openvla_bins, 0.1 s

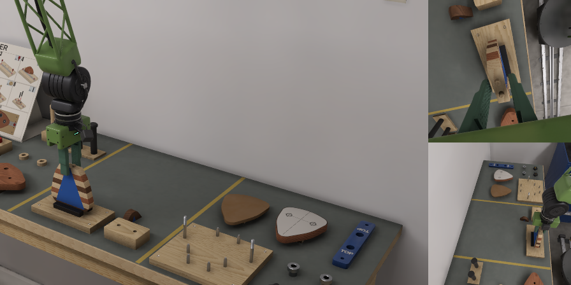R -366 75 1648, -5 91 41, -51 33 -80, 32. Base. Camera 883, 4 -91 -41

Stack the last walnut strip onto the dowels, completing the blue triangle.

129 120 123 128 130 129 77 128 128 128
